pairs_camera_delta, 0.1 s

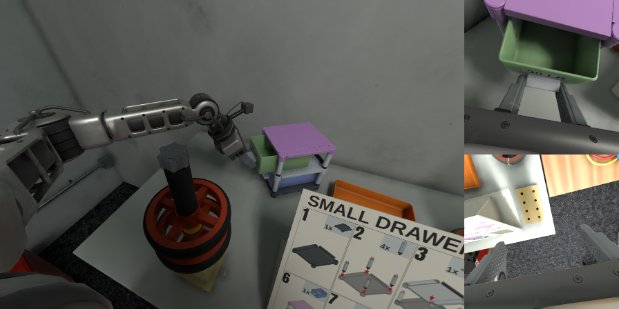R 563 160 68, 0 77 64, 91 26 -31, 110. L 50 11 557, 56 56 61, 20 63 -75, 45. Base. Head 24 40. Camera 485, 0 -77 -64

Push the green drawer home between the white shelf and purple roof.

R: position x=+0 y=+0 z=+0 | L: position x=+31 y=-5 z=+4 rotation rx=+0.2 ry=+0.2 rz=-0.3 grip=-10 | base forward=+0 left=+0 turn_left=+0.0
